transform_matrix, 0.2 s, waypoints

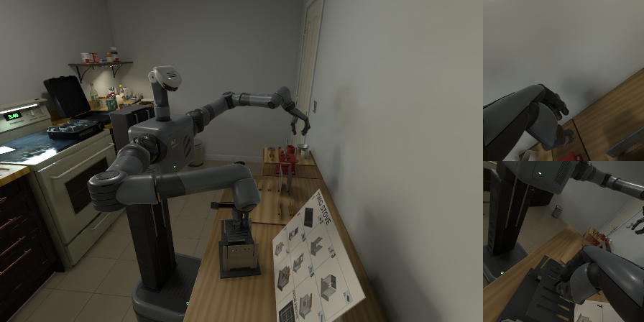R 477 -258 161, -3 2 -100, -30 95 3, 0, tips 16 38 123, 24 51 125, 6 54 124, -13 47 121. L 633 373 321, 2 -2 -100, -98 -19 -2, 28, tips 17 -24 123, 25 -69 125, 6 -69 125, -15 -70 121. Camera 667 -893 710, -25 87 -42, 96 28 2
right matrix: -0.953 -0.301 -0.033 0.477 -0.302 0.953 0.021 -0.258 0.025 0.030 -0.999 0.161; gripper: 0.000; thumb: 0.016 0.038 0.123; index: 0.024 0.051 0.125; middle: 0.006 0.054 0.124; ring: -0.013 0.047 0.121
left matrix: 0.194 -0.981 0.021 0.633 -0.981 -0.194 -0.020 0.373 0.024 -0.017 -1.000 0.321; gripper: 0.028; thumb: 0.017 -0.024 0.123; index: 0.025 -0.069 0.125; middle: 0.006 -0.069 0.125; ring: -0.015 -0.070 0.121

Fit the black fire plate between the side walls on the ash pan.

right matrix: -0.956 -0.291 -0.035 0.479 -0.292 0.956 0.022 -0.257 0.027 0.032 -0.999 0.151; thumb: 0.023 0.067 0.110; index: 0.022 0.031 0.115; middle: 0.006 0.044 0.119; ring: -0.012 0.047 0.121
left matrix: 0.194 -0.981 0.021 0.633 -0.981 -0.194 -0.021 0.373 0.024 -0.016 -1.000 0.321; index: 0.026 -0.069 0.125
